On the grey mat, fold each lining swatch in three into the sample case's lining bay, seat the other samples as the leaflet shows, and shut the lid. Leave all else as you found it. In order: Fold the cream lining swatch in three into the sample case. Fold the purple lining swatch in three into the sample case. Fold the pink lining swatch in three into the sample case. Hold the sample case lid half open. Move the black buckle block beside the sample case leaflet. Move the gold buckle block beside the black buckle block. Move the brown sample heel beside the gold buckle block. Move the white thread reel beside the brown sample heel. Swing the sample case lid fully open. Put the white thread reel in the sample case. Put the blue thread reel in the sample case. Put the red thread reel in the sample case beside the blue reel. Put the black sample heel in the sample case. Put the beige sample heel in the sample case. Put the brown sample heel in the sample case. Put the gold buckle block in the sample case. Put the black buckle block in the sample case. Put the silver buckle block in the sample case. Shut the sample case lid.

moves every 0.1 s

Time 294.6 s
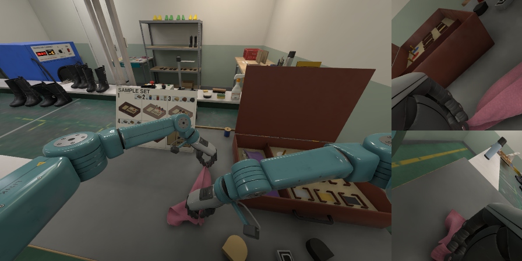C537 R505613292500600500401500514001t515541623i521557624m504557625e599551293 L512614341500600500401500511000t516457622i521444625m504446623e434557302 E500537

R500505500 L500504500
R500505500 L500504500
R500504500 L500504500
hold
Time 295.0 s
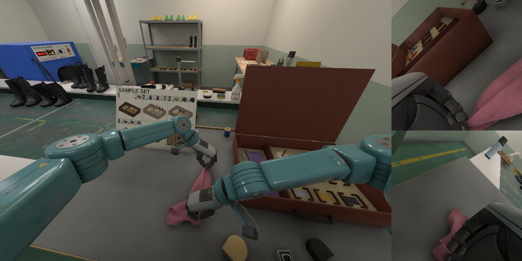C537 R505615292500600500401500514001t515541623i521558624m504557625e599552293 L512616341500600500401500511000t516457622i521444625m504446623e434558301 E500537

R500501500
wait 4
Lt501494498i499507497
Lt500499500i500503499m500498501
Lt499508502i500496500m500494502
Lt499511503i500495501m500493502
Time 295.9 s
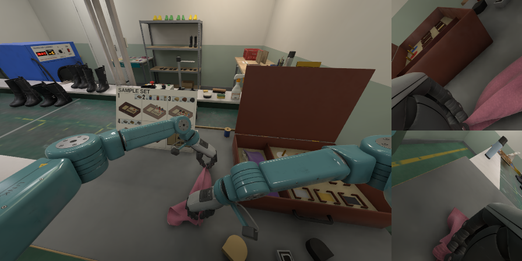C537 R505615292500600500401500514001t515541623i521558624m504557625e599552293 L512616341500600500401500511003t515461623i521443625m504442625e434558301 E500537

Lt500511502i500494501
Lt500505501i500497500
Lt500505500i500496500m500496500
hold
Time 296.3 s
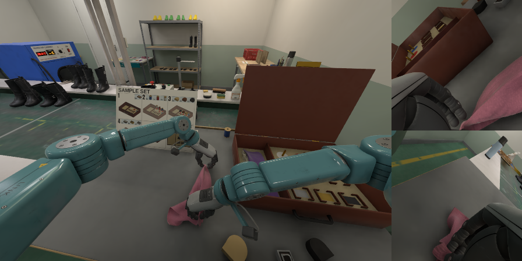C537 R505615292500600500401500514001t515541623i521558624m504557625e599552293 L512616341500600500401500511017t515469624i521437625m504437625e434558301 E500537

hold
hold
Lt500504500i500496500m500496500
hold
L500499500
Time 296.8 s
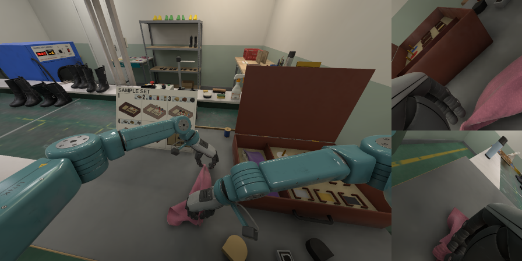C537 R505615292500600500401500514001t515541623i521558624m504557625e599552293 L512616341500600500401500511026t515474624i521433625m504432625e434558301 E500537

hold
Lt500503500i500497500m500497500
L500499500
L499496500t500503500i500497500m500497500
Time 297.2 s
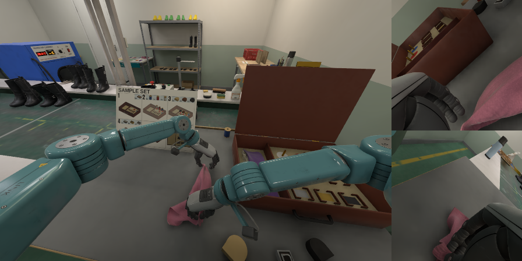C537 R505615292500600500401500514001t515541623i521558624m504557625e599552293 L512615341500600500401500511031t515476624i521430625m504430625e434558301 E500537

L497491499
L496486499t500503500i500498500m500498500
R501500500 L495483498
R502500500 L493481497500500501500t501503500i500497500m500498500
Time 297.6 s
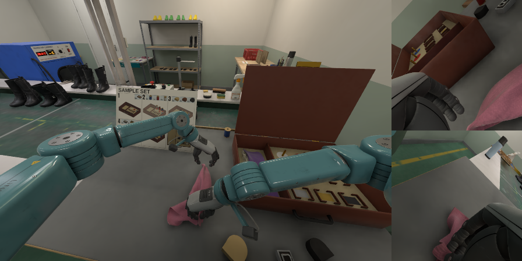C537 R505615292500600500401500514001t515541623i521558624m504557625e599552293 L510610341500600500401500511037t515479624i521428625m504427625e432555302 E500537

R503499501 L492480497i500498500m500498500
R503498501 L491482496t500502500i500498500m500498500
R504498501 L491486495
R505498501 L489490493t500501500
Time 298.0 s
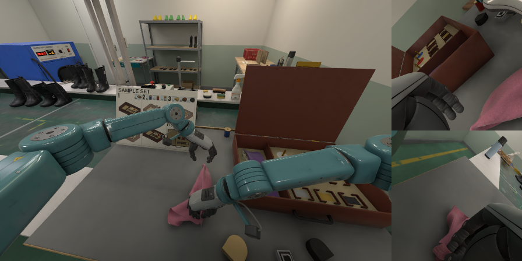C537 R506615293500600500401500514001t515541623i521558624m504557625e601551292 L506602339500600501401500511041t515481624i521425626m504425625e427551301 E500537

R506498502 L486493489
R506497502499500500500 L483494484e476494494
R506497502 L481495480e472493492
R506497502 L479496477
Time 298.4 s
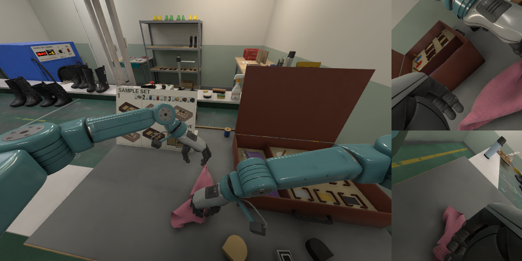C537 R509614294500600500401500514001t515541623i521558624m504557625e603549290 L499599333500600501401500511041t515481624i521425626m504425625e416549299 E500537

R506498502 L478497475
R505498502 L479496474
R504498501500501500500 L481497473
R503498501 L485498474
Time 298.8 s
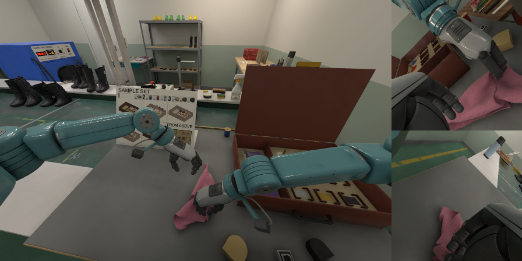C537 R511613294500600500401500514001t515541623i521558624m504557625e605548289 L491598321500600501401500511041t515481624i521425626m504425625e404548293 E500537

R503499501 L488499476
R503499501 L491500477e486497491
R503499501 L493502479e488497492
R503499501 L494503480499501500500e488498492
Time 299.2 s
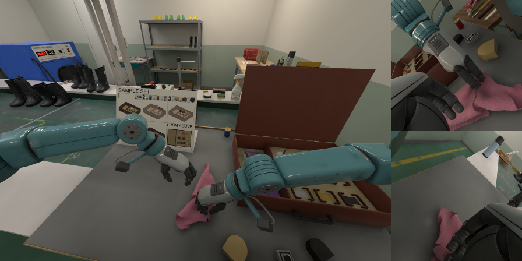C537 R512612295500600500401500515001t515541623i521558624m504557625e606548288 L486598311500600501401500511041t515481624i521425626m504425625e397547289 E500537

R503499501 L494504480
R502499501 L495505481500501500500
R502499501 L495506482500501500500
L496507483
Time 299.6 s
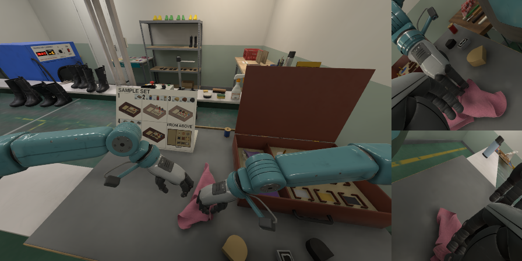C537 R513612295500600500401500515001t515541623i521558624m504557625e607547288 L484600303500600500401500512041t515481624i521425626m504425625e393547286 E500537

R501500501 L497507484500501500500
R502500501 L497507485
L497507486500501500500
R501499500 L498507487
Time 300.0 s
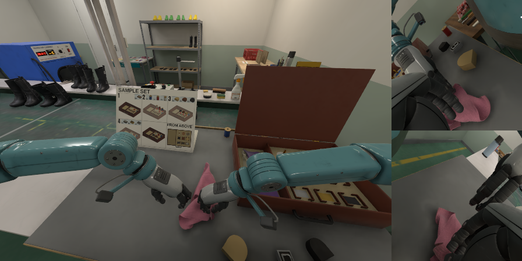C537 R514612295500600500401500515001t515541623i521558624m504557625e608547287 L483603296500600501401500513041t515481624i521425626m504425625e390549283 E500537

L498507488499501500500
R501500501 L498505491
hold
R500500500
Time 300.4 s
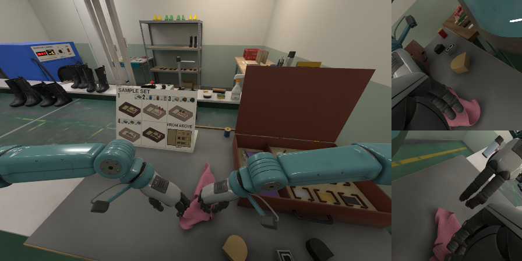C537 R514612295500600500401500515001t515541623i521558624m504557625e608547287 L482605292500600500401500514041t515481624i521425626m504425625e389550282 E500537

hold
hold
R500499504 L500500498
R499499509 L501501495500499500500
R499499513 L502501494500498500500
